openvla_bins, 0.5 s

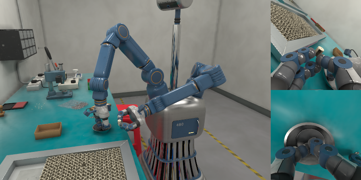R -168 180 931, 2 95 31, -57 -25 78, 35, tips 0 -19 112, 16 -6 111, -15 83 108. L -62 152 826, -81 36 -47, -54 -78 31, 0, tips 0 11 109, 16 -10 112, -16 0 106. Camera 486, -1 -95 -32

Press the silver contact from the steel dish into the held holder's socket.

128 120 125 128 128 128 77 128 129 127 128 128 128 128 128 128 128 128 128 128 128 128 0 128 128 128 128 128 128 128 128 128
